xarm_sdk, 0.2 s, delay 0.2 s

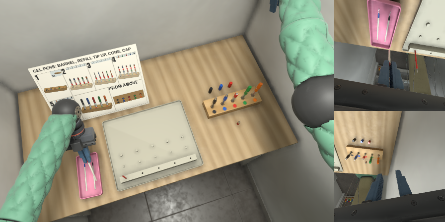R 993 -382 414, -30 -8 -95, 28 -96 0, 30. L 803 428 168, -58 10 -81, -18 -98 1, 4. Base. Camera 534 220 1068, 34 -14 -93, -38 -92 0
right.set_servo_cartesian([992.8, -382.1, 413.7, -179.8, 18.0, 16.3])
right.set_gripper_position(228)
left.set_servo_cartesian([802.7, 427.6, 167.6, 179.3, 35.7, -10.8])
left.set_gripper_position(32)
base.move(0.0, 0.0, 0.0)

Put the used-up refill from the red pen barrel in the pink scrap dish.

right.set_servo_cartesian([993.2, -382.5, 414.2, -179.8, 18.0, 16.3])
left.set_servo_cartesian([792.1, 471.1, 147.1, 179.6, 37.5, -10.5])
left.set_gripper_position(0)
